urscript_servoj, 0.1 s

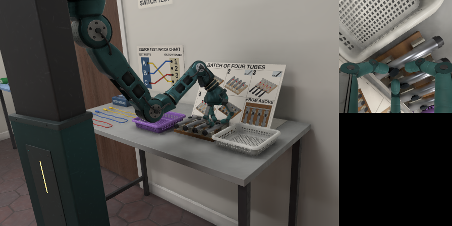R joints 23 25 97 -29 -93 -137, 490 -228 49, 4 1 -100, -27 96 0, 34, tips 0 -23 137, 25 14 138, -20 12 136. Torso joints 629. Base. Camera -557 -705 458, 79 54 -29, 54 -84 -8
servoj([0.3986, 0.4370, 1.6974, -0.5105, -1.6224, -2.3908])
rq_move(197)
set_thumb([0.000, -0.023, 0.137])
set_index([0.025, 0.014, 0.138])
set_middle([-0.020, 0.012, 0.136])
set_torso([0.629])
set_base([0.000, 0.000, 0.0000])

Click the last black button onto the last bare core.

servoj([0.3723, 0.4795, 1.6220, -0.6113, -1.7032, -2.2470])
rq_move(195)
set_index([0.026, 0.015, 0.140])
set_base([0.000, 0.000, 0.0003])
